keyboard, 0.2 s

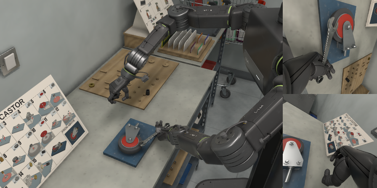R -95 797 983, 0 100 0, -88 0 -48, 15, tips 14 20 91, 14 59 91, 5 36 62, -9 34 56, -18 33 50. L 71 860 919, -24 -3 97, 22 -98 2, 0, tips 12 -58 96, 18 -39 103, 4 -30 99, -8 -36 47, -18 -36 43. Base. Camera 938, 0 61 79, 100 0 0

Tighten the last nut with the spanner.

L> w2 i1 e4 j2
